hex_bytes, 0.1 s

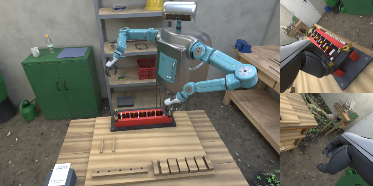R -236 659 1250, 0 100 0, -86 0 -52, 30, tips 15 24 124, 21 69 125, 4 70 125. L 170 751 884, 0 100 0, 100 0 -9, 9, tips 15 -33 125, 21 -56 126, 4 -59 126. Base. Camera 1716, -2 56 83, 100 3 0

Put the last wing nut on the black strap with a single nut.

800800800800800800AFE800800800800800800800800800801800819800800800FFF800800800800800800800800800800800800
